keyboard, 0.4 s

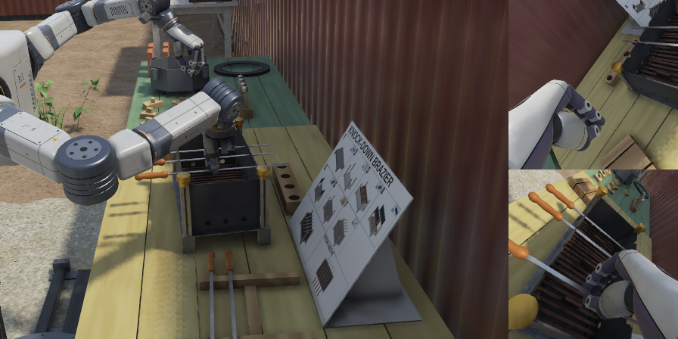R -101 554 1304, 1 100 1, -17 0 99, 3, tips 14 38 125, 24 56 125, 7 56 126, -10 43 57, -22 42 52. L -195 439 1745, 0 100 0, -95 0 31, 0, tips 14 -43 122, 23 -49 125, 5 -51 125, -10 -42 60, -21 -40 55. Base. Camera 732, -1 39 92, 100 2 0

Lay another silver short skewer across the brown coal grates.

R> f15 x3
